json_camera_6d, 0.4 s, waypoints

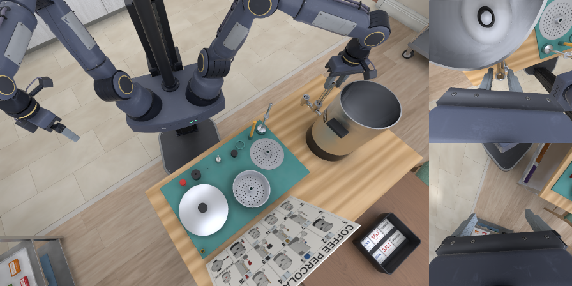R -494 -38 667, 3 41 91, 91 37 -20, 110. L 430 -214 761, 3 40 92, -99 13 -2, 31. Base. Camera 872, -3 -40 -91
{"right": {"position": [-0.494, -0.038, 0.667], "rotation": [0.413, -0.838, 0.357, 0.910, 0.365, -0.196], "gripper": 0.110}, "left": {"position": [0.430, -0.214, 0.761], "rotation": [0.130, 0.907, -0.401, -0.991, 0.131, -0.025], "gripper": 0.031}, "base": [0.000, 0.000, 0.000]}

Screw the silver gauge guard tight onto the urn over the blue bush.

{"right": {"position": [-0.494, -0.038, 0.667], "rotation": [0.413, -0.838, 0.356, 0.910, 0.365, -0.196], "gripper": 0.110}, "left": {"position": [0.430, -0.214, 0.761], "rotation": [0.166, 0.902, -0.398, -0.986, 0.164, -0.040], "gripper": 0.000}, "base": [0.000, 0.000, 0.000]}
